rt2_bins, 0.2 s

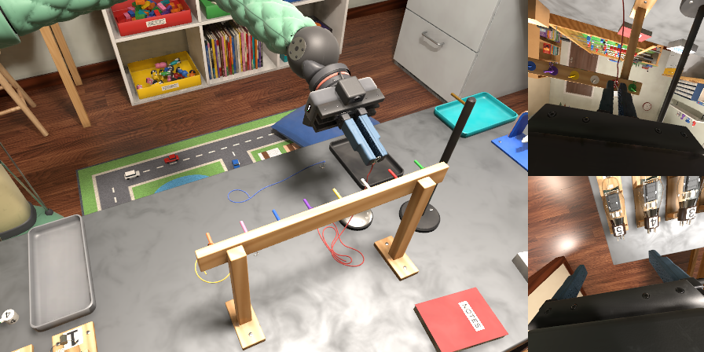R 885 54 178, 0 0 -100, 0 100 0, 110. L 709 897 178, 96 0 -29, 0 100 -1, 9. Camera 1037 585 586, -63 26 -73, 40 92 -1

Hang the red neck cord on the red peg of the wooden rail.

0 128 128 128 128 128 128 0 134 128 128 129 125 128 234
